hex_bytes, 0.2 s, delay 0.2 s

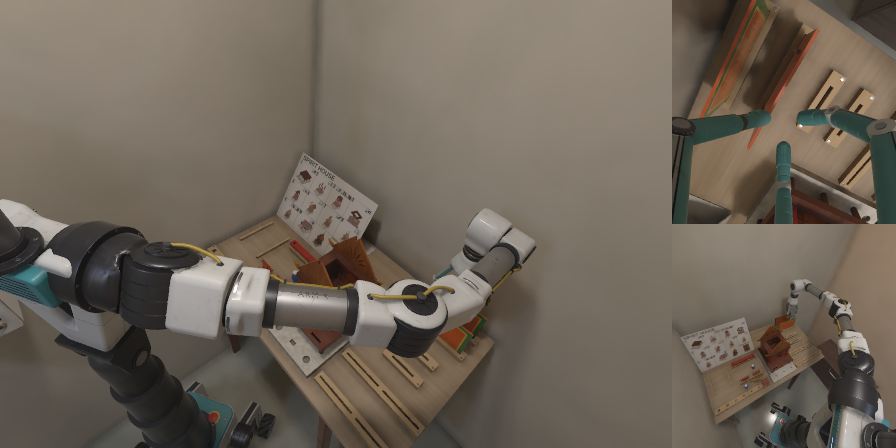R 382 823 562, -1 100 1, -74 -1 -67, 30, tips 0 -21 200, 18 11 199, -19 10 200. Base. Camera 1037, 5 69 72, 100 -7 0

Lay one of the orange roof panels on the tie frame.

802801857800800800D3D800800800800800800800800800800800800
